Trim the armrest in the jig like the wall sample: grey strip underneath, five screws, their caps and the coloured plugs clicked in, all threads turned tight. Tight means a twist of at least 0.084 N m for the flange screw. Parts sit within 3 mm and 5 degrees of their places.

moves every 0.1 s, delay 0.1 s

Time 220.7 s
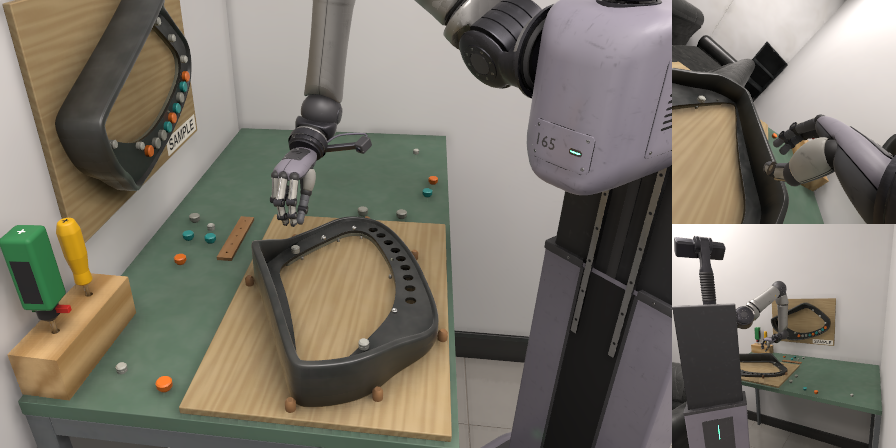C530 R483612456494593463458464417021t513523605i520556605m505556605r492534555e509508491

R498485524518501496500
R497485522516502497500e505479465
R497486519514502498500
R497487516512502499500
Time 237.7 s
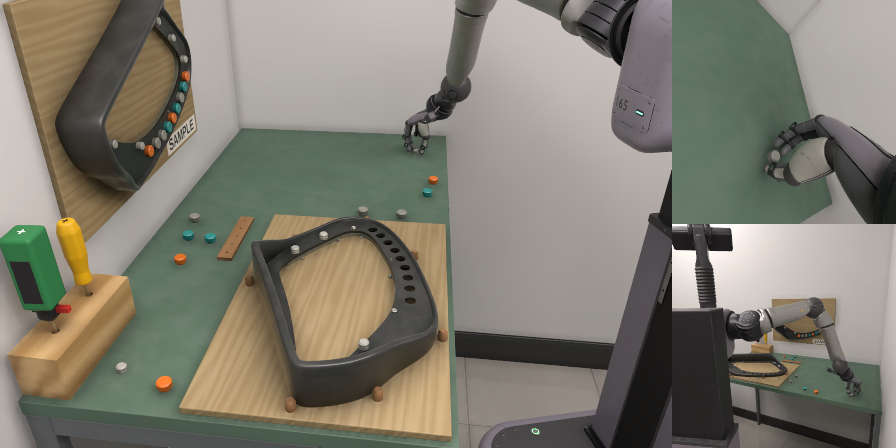C530 R549643600500600500433500574020t512523605i520556606m505555605r492534555e574532553

hold
R500499499
hold
hold
R499499499
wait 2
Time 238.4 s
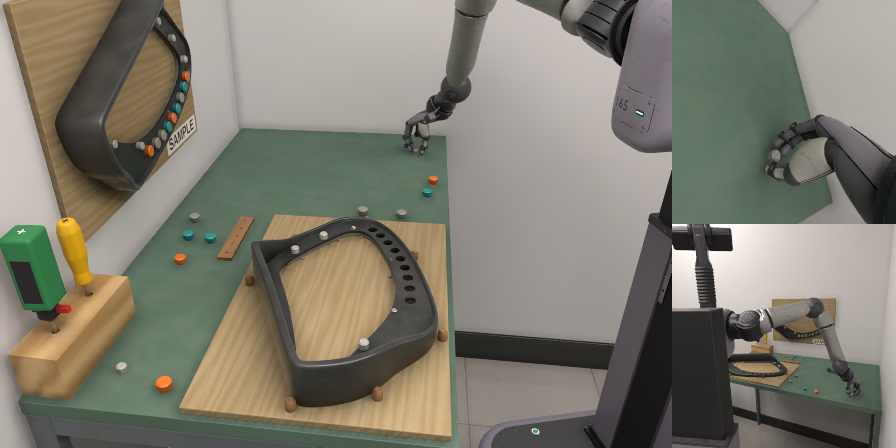C530 R549643600500600500433500575020t512523605i520556606m505555605r492534555e574532553

hold
Rt500505500i499494500m500497501
Rt500506500m500496501
Rt500506500i500493500m500496501
Rt500506500i500493500m500494500
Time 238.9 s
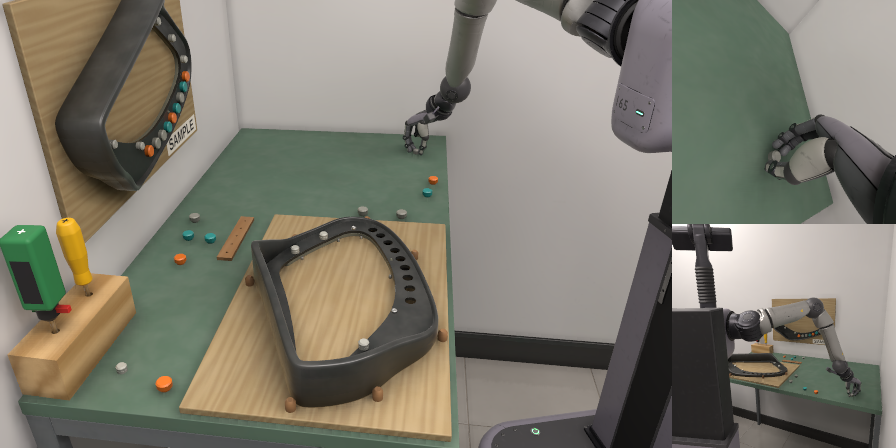C530 R549643600500600500433500575014t512526605i520552606m505553606r492534555e574532553

Rt500502500i500493500m500494500
Ri500497499m500498499
Rt501507497i499496498m500498498r500500499
Rt501510497m500498498r500500497
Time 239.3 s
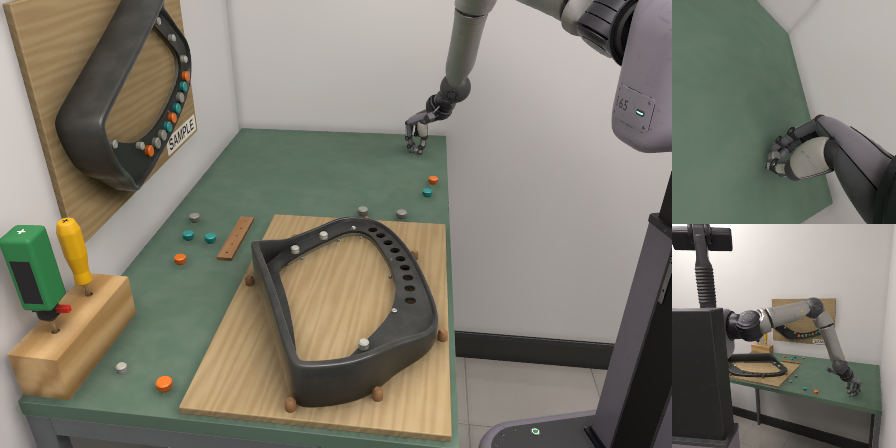C530 R549643600500600500433500575009t512527606i520548607m505549606r492534555e574532553

Rt501511497i499496499m500497499
Rt501509498
R500498498t501508498r500500498
R498494494
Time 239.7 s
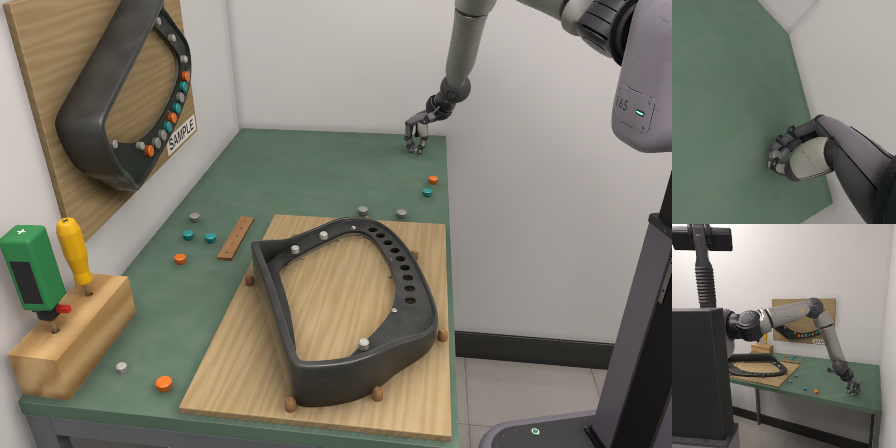C530 R549643600500600500433500575008t512529605i521549606m505550606r492534553e574532553

R495489487500499500500
R489487472500497500500i499494498m500496498r500501498
R483488458500495500500
R478491446500494500500
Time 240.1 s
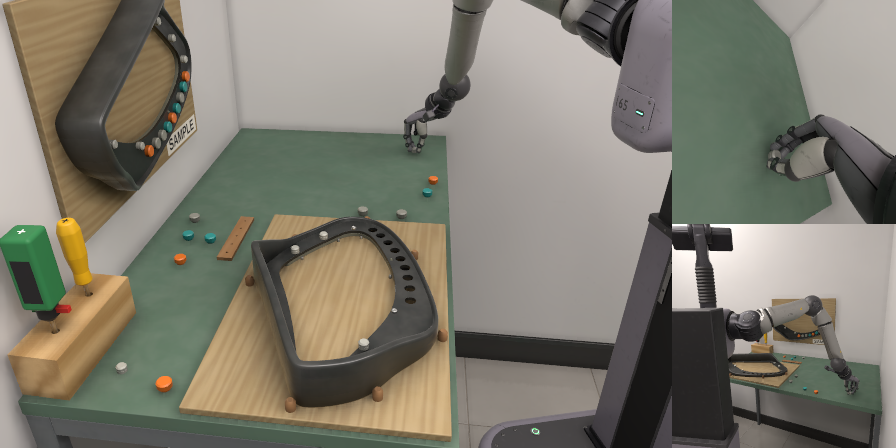C530 R547640596500600500433500574008t512529605i521549606m505550606r492534551e571529550

R477493440500493500500
R476494437500493500500
R476494437500493499500
R476494437500494499500
